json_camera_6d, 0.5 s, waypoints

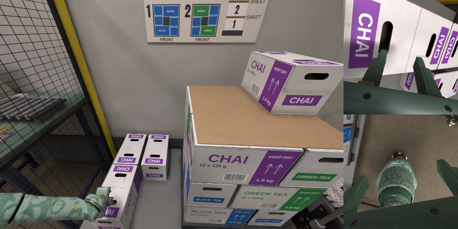R 475 255 81, -1 83 55, 54 47 -70, 110. L -328 423 661, -17 40 90, 4 -91 41, 43. Base. Head 17 33. Camera 998, 0 -84 -55
{"right": {"position": [0.475, 0.255, 0.081], "rotation": [0.844, -0.291, 0.451, 0.537, 0.470, -0.701], "gripper": 0.110}, "left": {"position": [-0.328, 0.423, 0.661], "rotation": [-0.985, -0.109, -0.136, 0.043, -0.909, 0.414], "gripper": 0.043}, "base": [0.000, 0.000, 0.000], "head": [0.298, 0.580]}

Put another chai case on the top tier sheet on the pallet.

{"right": {"position": [0.475, 0.255, 0.081], "rotation": [0.844, -0.290, 0.451, 0.536, 0.470, -0.701], "gripper": 0.110}, "left": {"position": [-0.342, 0.462, 0.741], "rotation": [-0.985, -0.110, -0.137, 0.045, -0.911, 0.411], "gripper": 0.043}, "base": [0.000, 0.000, 0.000], "head": [0.297, 0.577]}
